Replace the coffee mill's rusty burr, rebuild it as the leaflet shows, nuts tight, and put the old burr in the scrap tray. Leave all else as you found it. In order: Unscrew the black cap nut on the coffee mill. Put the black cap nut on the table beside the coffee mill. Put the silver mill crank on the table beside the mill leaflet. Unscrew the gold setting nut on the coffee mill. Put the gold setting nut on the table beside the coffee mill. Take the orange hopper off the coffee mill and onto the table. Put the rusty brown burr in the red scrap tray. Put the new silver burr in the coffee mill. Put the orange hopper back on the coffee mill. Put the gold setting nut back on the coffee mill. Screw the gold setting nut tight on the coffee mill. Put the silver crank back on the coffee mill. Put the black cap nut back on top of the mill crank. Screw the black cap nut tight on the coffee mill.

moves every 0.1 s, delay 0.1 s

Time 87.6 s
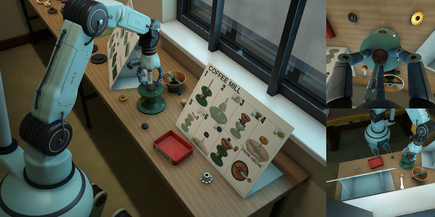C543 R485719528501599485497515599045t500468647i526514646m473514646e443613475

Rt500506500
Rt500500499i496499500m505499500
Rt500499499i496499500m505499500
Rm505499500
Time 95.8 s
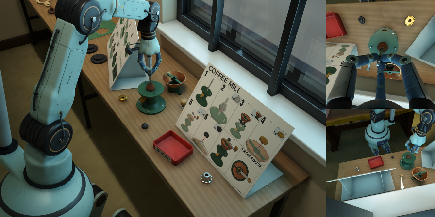C543 R485700528501599485497515599005t500486643i507505642m493505642e439608470

R500485500t500510495m510494494
R500492500t500509496i492493495
Rt500504499i494497497m506498497
Rt500504499i493496496m507497497
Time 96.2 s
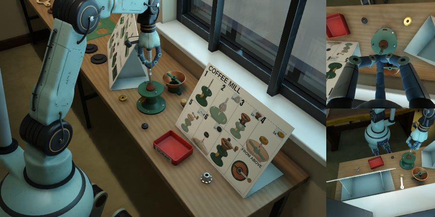C543 R485694527501599485497515599000t500492642i505502641m495501641e438607468

Rt500495504i505503505m491506505
Rt500498504i503502505m492506505
Ri501501504
Rt500503501i497499501
Rt500505500i495498500
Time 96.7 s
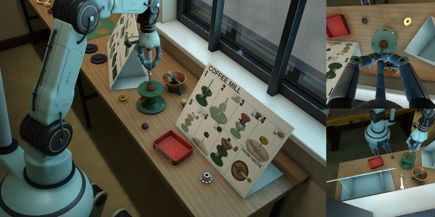C543 R485694527501599484497516599007t500489647i509505647m488507646e438607468

Rt500501499i498499499m501500500
Rt500496499i503502499m498501500
Rt500486500i513507500m491505501
Rt500481500i519511500m486508500
